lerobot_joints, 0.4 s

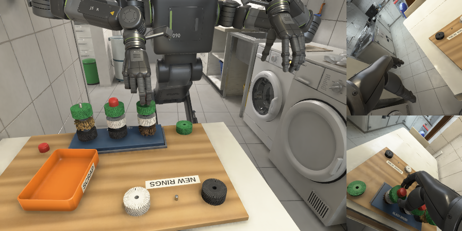R joints 111 59 -111 125 57 -67 76, 463 -221 168, 0 0 -100, 100 -2 0, 37, tips 15 21 124, 23 73 125, 6 74 125, -10 40 65, -22 39 59. L joints 81 47 -57 119 58 -99 60, 481 184 259, 0 0 -100, -100 0 0, 96, tips 15 12 123, 21 -106 124, 4 -106 125, -13 -107 122, -28 -104 102. Torso joints 254. Base. Camera 1025 -252 421, -85 18 -49, 20 98 1
{"right_j1.pos": 110.9, "right_j2.pos": 58.9, "right_j3.pos": -111.0, "right_j4.pos": 125.0, "right_j5.pos": 57.0, "right_j6.pos": -66.9, "right_j7.pos": 76.2, "right_grip.pos": 39, "right_thumb_x.pos": 14.9, "right_thumb_y.pos": 21.0, "right_thumb_z.pos": 124.0, "right_index_x.pos": 23.4, "right_index_y.pos": 73.0, "right_index_z.pos": 125.2, "right_middle_x.pos": 6.5, "right_middle_y.pos": 73.8, "right_middle_z.pos": 124.8, "right_ring_x.pos": -9.8, "right_ring_y.pos": 40.0, "right_ring_z.pos": 65.2, "right_little_x.pos": -21.6, "right_little_y.pos": 39.2, "right_little_z.pos": 59.1, "left_j1.pos": 81.0, "left_j2.pos": 46.8, "left_j3.pos": -57.1, "left_j4.pos": 118.9, "left_j5.pos": 58.3, "left_j6.pos": -98.5, "left_j7.pos": 59.8, "left_grip.pos": 100, "left_thumb_x.pos": 15.1, "left_thumb_y.pos": 12.0, "left_thumb_z.pos": 123.1, "left_index_x.pos": 21.1, "left_index_y.pos": -105.7, "left_index_z.pos": 124.2, "left_middle_x.pos": 4.0, "left_middle_y.pos": -106.2, "left_middle_z.pos": 125.3, "left_ring_x.pos": -12.5, "left_ring_y.pos": -106.9, "left_ring_z.pos": 121.5, "left_little_x.pos": -28.1, "left_little_y.pos": -104.4, "left_little_z.pos": 102.2, "t1.pos": 253.8, "forward.pos": 0.0, "left.pos": 0.0, "turn_left.pos": 0.0}

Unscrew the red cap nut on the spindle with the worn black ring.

{"right_j1.pos": 109.0, "right_j2.pos": 40.5, "right_j3.pos": -108.7, "right_j4.pos": 116.0, "right_j5.pos": 67.4, "right_j6.pos": -100.3, "right_j7.pos": 128.5, "right_grip.pos": 39, "right_thumb_x.pos": 14.9, "right_thumb_y.pos": 21.4, "right_thumb_z.pos": 123.9, "right_index_x.pos": 24.2, "right_index_y.pos": 72.3, "right_index_z.pos": 125.1, "right_middle_x.pos": 6.5, "right_middle_y.pos": 74.1, "right_middle_z.pos": 124.8, "right_ring_x.pos": -9.9, "right_ring_y.pos": 40.1, "right_ring_z.pos": 65.9, "right_little_x.pos": -21.3, "right_little_y.pos": 39.3, "right_little_z.pos": 59.2, "left_j1.pos": 81.3, "left_j2.pos": 46.8, "left_j3.pos": -57.1, "left_j4.pos": 119.0, "left_j5.pos": 58.5, "left_j6.pos": -98.6, "left_j7.pos": 59.9, "left_grip.pos": 100, "left_thumb_x.pos": 15.0, "left_thumb_y.pos": 12.0, "left_thumb_z.pos": 123.1, "left_index_x.pos": 21.1, "left_index_y.pos": -105.6, "left_index_z.pos": 124.2, "left_middle_x.pos": 3.9, "left_middle_y.pos": -106.2, "left_middle_z.pos": 125.3, "left_ring_x.pos": -12.6, "left_ring_y.pos": -106.9, "left_ring_z.pos": 121.5, "left_little_x.pos": -28.1, "left_little_y.pos": -104.4, "left_little_z.pos": 102.2, "t1.pos": 253.0, "forward.pos": 0.0, "left.pos": -0.1, "turn_left.pos": 0.0}
